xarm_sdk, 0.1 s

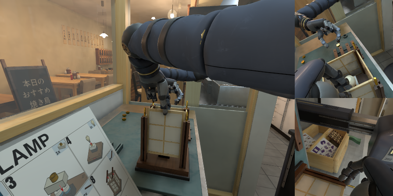R 409 -162 198, 12 86 -49, -99 15 3, 36, tips 15 21 124, 24 72 125, 6 73 125, -10 40 66, -21 39 59. L 447 70 232, -22 4 -97, 15 99 0, 0, tips 15 -41 125, 24 -54 126, 6 -55 125, -10 -43 56, -22 -42 51. Base. Camera 482 520 380, 4 -97 -24, -100 -5 2
right.set_servo_cartesian([408.6, -162.0, 198.4, 176.2, 60.5, -102.3])
right.set_gripper_position(322)
right.move_thumb(15.1, 21.3, 124.3)
right.move_index(24.0, 72.4, 125.0)
right.move_middle(6.1, 72.9, 125.0)
right.move_ring(-10.1, 40.2, 65.9)
right.move_little(-21.2, 38.7, 59.4)
left.set_servo_cartesian([447.0, 69.9, 231.7, 179.7, -13.2, 171.6])
left.set_gripper_position(0)
left.move_thumb(14.8, -40.6, 124.7)
left.move_index(23.5, -53.8, 126.0)
left.move_middle(6.2, -54.8, 124.8)
left.move_ring(-10.0, -42.8, 56.1)
left.move_little(-22.0, -42.3, 50.9)
base.move(0.0, 0.0, 0.0)

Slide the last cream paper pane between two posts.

right.set_servo_cartesian([408.6, -162.0, 198.3, 176.1, 60.5, -102.3])
right.set_gripper_position(323)
right.move_thumb(15.2, 21.4, 124.3)
right.move_index(23.9, 72.5, 125.0)
right.move_middle(6.0, 72.9, 125.0)
right.move_ring(-10.2, 40.3, 65.7)
right.move_little(-20.9, 38.8, 59.6)
left.set_servo_cartesian([447.6, 70.0, 208.4, 179.7, -12.9, 171.6])
left.move_thumb(18.4, -60.6, 116.6)
left.move_index(21.9, -43.0, 121.1)
left.move_middle(5.2, -46.7, 120.6)
left.move_ring(-10.2, -42.6, 56.0)
left.move_little(-21.5, -41.8, 51.2)
base.move(-0.1, 0.0, 0.0)
